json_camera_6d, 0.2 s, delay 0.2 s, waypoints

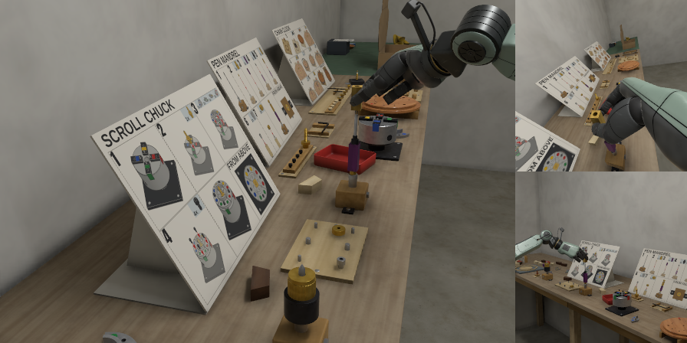R 199 -145 961, -72 51 46, 32 -34 88, 5, tips 20 39 148, 22 72 150, 8 54 76, -14 52 67. Base. Camera 468, -2 -92 -38
{"arm": {"position": [0.199, -0.145, 0.961], "rotation": [-0.611, -0.788, -0.081, 0.324, -0.342, 0.882], "gripper": 0.005, "thumb": [0.020, 0.039, 0.148], "index": [0.022, 0.072, 0.150], "middle": [0.008, 0.054, 0.076], "ring": [-0.014, 0.052, 0.067]}, "base": [0.000, 0.000, 0.000]}

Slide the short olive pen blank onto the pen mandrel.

{"arm": {"position": [0.199, -0.133, 0.966], "rotation": [-0.610, -0.788, -0.081, 0.325, -0.342, 0.882], "gripper": 0.000, "thumb": [0.023, 0.055, 0.143], "index": [0.024, 0.056, 0.145], "middle": [0.008, 0.054, 0.076], "ring": [-0.014, 0.051, 0.068]}, "base": [0.000, 0.000, 0.000]}
